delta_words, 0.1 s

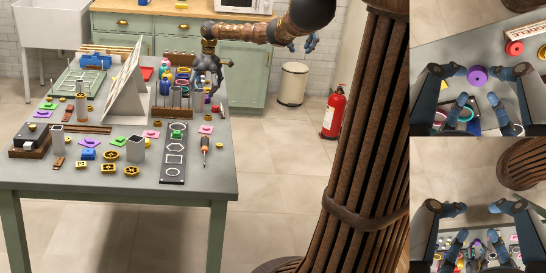R 449 565 1903, 0 100 0, -78 0 -62, 69, tips 0 -45 179, 44 0 179, 0 44 179, -44 0 179. L 56 812 1951, 0 100 0, 50 0 -87, 69, tips 0 45 179, 45 0 179, 0 -44 179, -45 0 179. Base. Camera 872, 3 48 88, 100 -6 0

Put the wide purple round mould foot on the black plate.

R right 0 tipaway 0 close 1t500500500i500500500m500501500r499500500 L down 4 ccw 1 open 1t500500500i500500501m500501500r500500500
